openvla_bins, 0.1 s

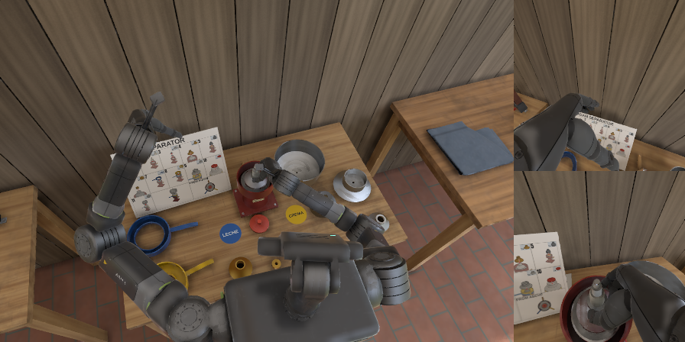R -2 10 1291, -57 33 76, 21 -83 52, 24, tips 15 19 124, 15 71 126, 6 45 63, -10 42 56, -22 42 51. L -259 -127 915, 37 -1 93, 80 51 -31, 96, tips 15 12 123, 21 -106 124, 4 -106 125, -13 -107 122, -28 -104 102. Base. Camera 2040, 1 -54 -84

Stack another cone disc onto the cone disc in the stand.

131 125 122 128 128 128 66 128 128 128 128 129 128 128 128 128 128 128 128 128 128 128 128 128 128 128 128 128 255 128 128 128 128 128 128 128 128 128 128 128 128 128 128 128 128 128 128
